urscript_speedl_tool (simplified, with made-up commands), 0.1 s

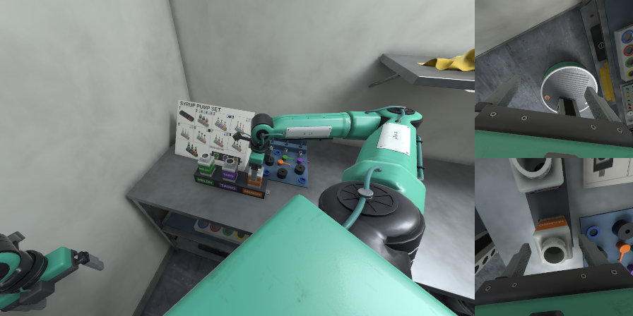R 79 496 436, 0 100 0, 29 0 96, 82. L -423 513 65, 0 100 0, 77 0 64, 110. Base. Head -40 44. Camera 632, 0 70 72, 100 0 0

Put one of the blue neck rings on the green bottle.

right: speedl(in_tool([-0.001, 0.011, -0.131, 0.00, 0.00, 0.00]), a=5)
right: rq_move(66)
left: speedl(in_tool([0.000, 0.000, 0.000, 0.00, 0.00, 0.00]), a=5)
left: rq_move(0)
set_base([0.000, 0.000, 0.00])
set_head([0.00, 0.00])
